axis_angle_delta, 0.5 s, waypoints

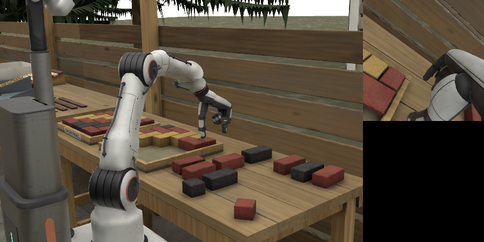R 695 323 113, 0 0 -100, 100 1 0, 60, tips 21 11 177, 21 123 178, 9 62 105, -14 57 93, -30 56 84. Base. Camera -478 -1096 630, 56 79 -25, 81 -59 -3

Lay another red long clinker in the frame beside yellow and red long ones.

position: 6.5 -17.9 -0.3; rotation: -0.39 0.00 -0.92 0.3; gripper: 8.3; thumb: 0.0 -1.5 0.0; index: 0.0 1.5 0.0; middle: 0.0 0.0 -0.1; ring: 0.0 0.0 0.0; little: 0.1 0.0 -0.1
base: 0.0 0.0 0.0
